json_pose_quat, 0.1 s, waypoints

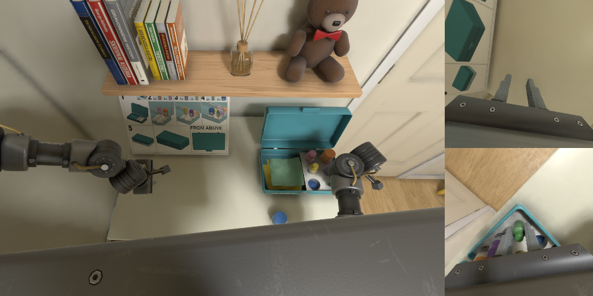R 357 -465 852, 0 0 -100, -79 61 0, 24. L 436 221 886, 37 -4 -93, -93 7 -37, 32. Base. Head -6 60. Camera 116 -7 1619, 49 -5 -87, -10 -99 0
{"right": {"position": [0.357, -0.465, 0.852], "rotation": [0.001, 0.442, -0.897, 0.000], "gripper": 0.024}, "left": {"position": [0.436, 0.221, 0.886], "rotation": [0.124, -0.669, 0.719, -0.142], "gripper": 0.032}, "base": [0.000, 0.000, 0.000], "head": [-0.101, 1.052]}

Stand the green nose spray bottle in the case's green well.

{"right": {"position": [0.357, -0.465, 0.843], "rotation": [-0.002, 0.440, -0.898, 0.001], "gripper": 0.016}, "left": {"position": [0.435, 0.221, 0.886]}, "base": [0.001, 0.000, -0.001], "head": [-0.092, 1.042]}
